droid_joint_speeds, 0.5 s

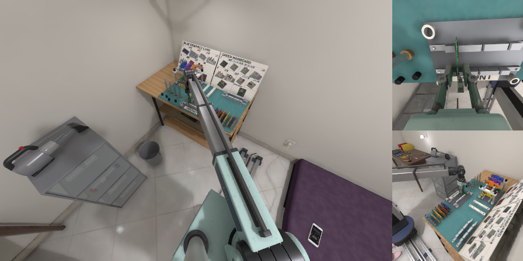R joints -48 88 263 243 0 -87 48, 694 721 67, 0 0 -100, 0 -100 0, 22. Torso joints 647. Base. Camera 15 210 826, 47 32 -82, 56 -83 0

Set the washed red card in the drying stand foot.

[0.01, 0.10, -0.004, -0.003, 0.00, -0.10, 0.00, 0.77, 0.000, 0.000, 0.000, 0.000]
